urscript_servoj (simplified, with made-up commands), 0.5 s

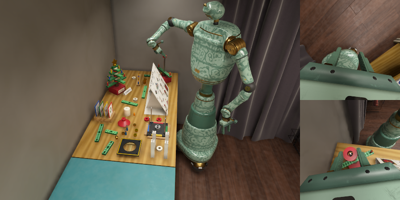R joints -19 92 -14 98 -118 121 158, 155 -508 1079, -68 18 -71, 25 97 1, 41. L joints -14 34 -58 65 13 -46 -14, 25 339 658, -5 19 -98, 100 2 -4, 54. Torso joints 515. Base. Camera 1283 1266 1954, -39 -73 -56, -88 47 0
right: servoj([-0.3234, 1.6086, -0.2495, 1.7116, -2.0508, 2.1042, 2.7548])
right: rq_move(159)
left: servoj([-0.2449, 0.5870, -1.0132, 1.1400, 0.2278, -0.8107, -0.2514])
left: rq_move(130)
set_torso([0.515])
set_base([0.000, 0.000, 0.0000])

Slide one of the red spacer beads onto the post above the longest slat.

right: servoj([-0.1450, 1.3272, -0.3190, 1.5845, -2.4442, 2.3183, 2.6063])
right: rq_move(182)
left: servoj([-0.2434, 0.5853, -1.0141, 1.1352, 0.2275, -0.8071, -0.2530])
set_base([0.000, 0.000, -0.0006])
